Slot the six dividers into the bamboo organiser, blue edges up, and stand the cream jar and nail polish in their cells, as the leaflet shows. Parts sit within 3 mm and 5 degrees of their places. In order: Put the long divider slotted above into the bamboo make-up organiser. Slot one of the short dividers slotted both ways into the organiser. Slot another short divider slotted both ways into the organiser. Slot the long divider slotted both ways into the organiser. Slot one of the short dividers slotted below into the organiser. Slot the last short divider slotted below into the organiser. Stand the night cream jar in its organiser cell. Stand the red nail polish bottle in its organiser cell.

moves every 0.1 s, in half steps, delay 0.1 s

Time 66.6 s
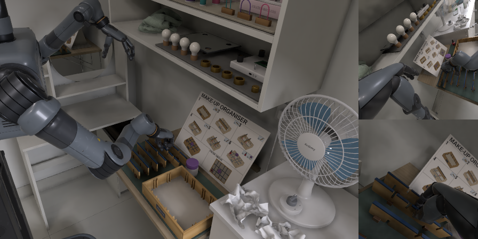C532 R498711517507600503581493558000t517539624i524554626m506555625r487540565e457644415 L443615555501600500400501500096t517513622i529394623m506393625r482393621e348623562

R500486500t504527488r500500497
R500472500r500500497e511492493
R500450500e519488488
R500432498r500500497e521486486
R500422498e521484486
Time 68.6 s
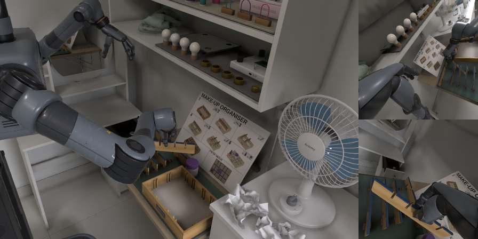C532 R501687495504600502511498599000t516539624i524554626m506555625r486543556e478617386 L443615555501600500400501500096t517513622i529394623m506393625r482393621e348623562

R506500467496462502500
R506500465498462502500
R504500465498462502500
R505498467496464502500
R505498467498462502500
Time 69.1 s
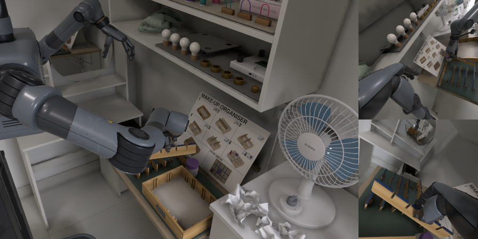C532 R502687486503600501476500597000t516539624i524554626m506555625r486543556e482608384 L443615555501600500400501500096t517513622i529394623m506393625r482393621e348623562

R505500467498462502500
R505502467496462502500
R505500467496462502500
R504500465498462502500t505527488m500488493
R504500465498462502500
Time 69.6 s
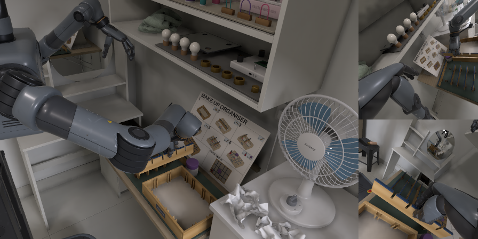C532 R504687477501600500444501583000t516539624i524554626m506555625r486543556e482609385 L443615555501600500400501500096t517513622i529394623m506393625r482393621e348623562

R505500467498462502500
R505500467498464502500
R505500467498464502500
R506500467498462500500e506492517
R506500467498462502500
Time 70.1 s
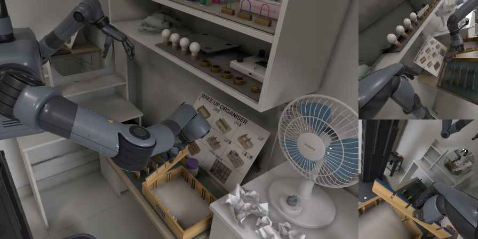C532 R505687468499600499419500558000t517539624i524554626m506554624r486543556e482609388 L443615555501600500400501500096t517513622i529394623m506393625r482393621e348623562

R505500467498464502500
R502502466498464502500
R504500465500462502500
R506500465500462502500
R505500467498462502500
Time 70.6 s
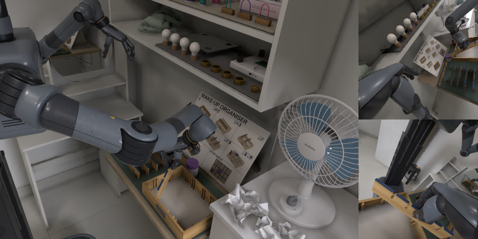C532 R506687458498600498403498526000t517539624i524554626m506554624r486543556e483608391 L443615555501600500400501500096t517513622i529394623m506393625r482393621e348623562

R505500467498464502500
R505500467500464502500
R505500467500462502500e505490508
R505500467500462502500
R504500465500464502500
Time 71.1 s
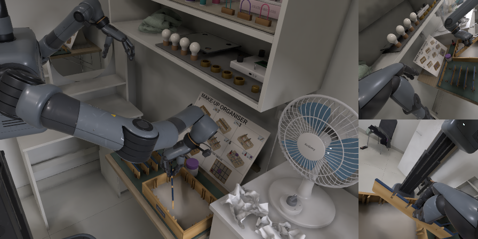C532 R508687450496600498400496494000t517539624i524554626m506554624r486543556e484607394 L443615555501600500400501500096t517513622i529394623m506393625r482393621e348623562

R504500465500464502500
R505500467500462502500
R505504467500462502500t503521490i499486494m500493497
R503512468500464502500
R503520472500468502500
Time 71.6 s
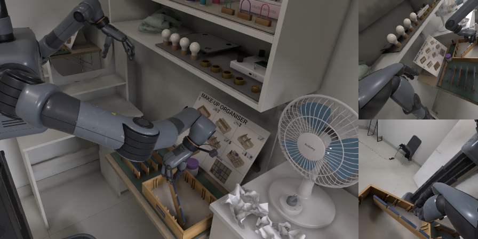C532 R509687440495600497410494456000t517544622i524552625m506549622r486543556e484606392 L443615555501600500400501500096t517513622i529394623m506393625r482393621e348623562

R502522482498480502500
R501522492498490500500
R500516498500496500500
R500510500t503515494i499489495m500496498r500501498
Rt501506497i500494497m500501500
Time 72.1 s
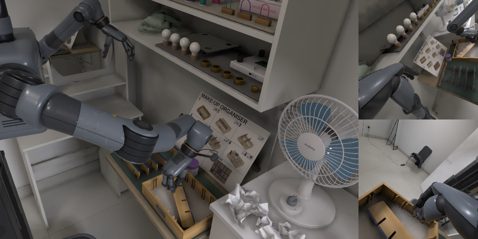C532 R510693436494600496419493442000t516545622i524552625m506549622r486543556e483609393 L443615555501600500400501500096t517513622i529394623m506393625r482393621e348623562

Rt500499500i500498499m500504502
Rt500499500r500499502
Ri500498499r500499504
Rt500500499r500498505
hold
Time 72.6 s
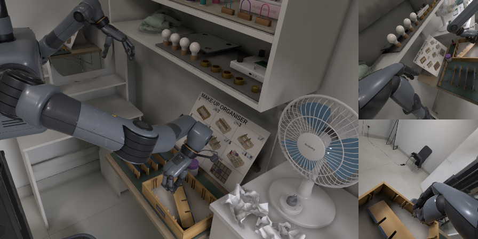C532 R510693436494600496419493442000t516542623i524553625m506553624r486543556e483609393 L443615555501600500400501500096t517513622i529394623m506393625r482393621e348623562

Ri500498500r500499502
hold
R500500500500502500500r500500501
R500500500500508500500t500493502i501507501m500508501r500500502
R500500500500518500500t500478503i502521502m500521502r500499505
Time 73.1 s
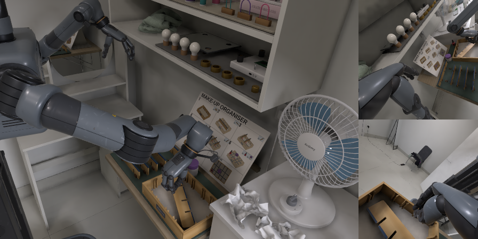C532 R510693436494600496419493442000t516541622i524552625m506553624r487541560e483609393 L443615555501600500400501500096t517513622i529394623m506393625r482393621e348623562

R502500502500528500500t500469501i503528500m500528500r500499505e500498496
R504500502500534498500t501473499i503526499r500499505
R504500502500538498500t501484499m500514499
R502500502500540500500t501494500r500500501
R504500504500538500500
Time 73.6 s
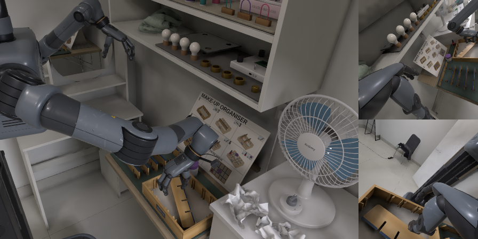C532 R510693436494600497406494466056t517510623i527583625m506582625r487540567e483609391 L443615555501600500400501500096t517513622i529394623m506393625r482393621e348623562

R504500504500538500500
R502500502500538502500
R502498502500538502500e498494482
R504498502500538500500
R504500502500538500500
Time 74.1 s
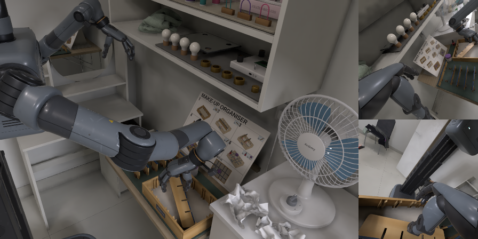C532 R511693437493600499400493502060t517508624i527585625m506585625r487540567e482609388 L443615555501600500400501500096t517513622i529394623m506393625r482393621e348623562

R502500502502538500500
R502500502500540502500
R504500502500538502500
R502500502500538502500
R504498504500538502500
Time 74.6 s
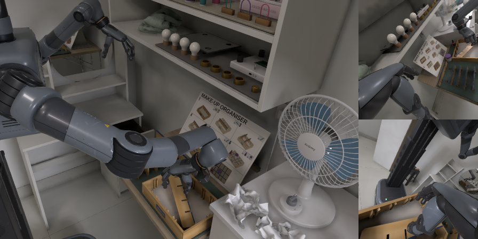C532 R512693438493600501408493537060t517508624i527585625m506585625r487540567e480610381 L443615555501600500400501500096t517513622i529394623m506393625r482393621e348623562

R502500502500538502500e491492471
R502500504500538502500
R504500502500538502500
R504500502500538502500
R502500502500538502500
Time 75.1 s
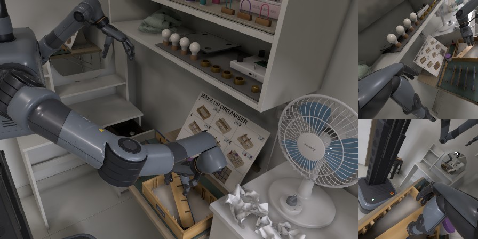C532 R513693439492600504427492568060t517508624i527585625m506585625r487540567e478608373 L443615555501600500400501500096t517513622i529394623m506393625r482393621e348623562

R502500502500538502500
R504498504500538502500
R502500502500538504500e489484473
R502500502498538504500
R504500504498538504500
